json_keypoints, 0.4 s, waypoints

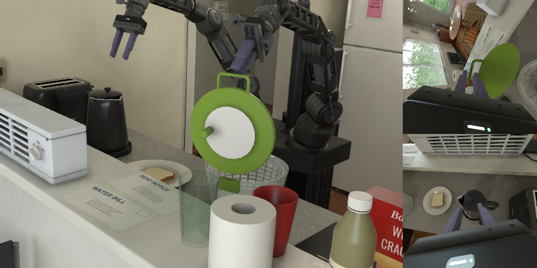R 611 -323 1259, 52 16 -84, 33 -95 2, 44. L 741 360 1337, 81 26 -53, -50 -17 -85, 19. Camera 1686 1193 1591, -67 -67 -32, -72 69 4
{"right": {"points": [549.1, -342.1, 1359.6, 601.0, -292.8, 1258.1, 621.8, -353.3, 1259.5]}, "left": {"points": [643.8, 328.7, 1400.2, 731.3, 356.7, 1320.6, 750.5, 363.1, 1353.5]}}

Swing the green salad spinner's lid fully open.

{"right": {"points": [548.5, -342.3, 1359.7, 600.4, -293.0, 1258.2, 621.3, -353.5, 1259.7]}, "left": {"points": [574.8, 304.7, 1446.2, 651.9, 330.0, 1349.5, 691.3, 343.1, 1416.3]}}
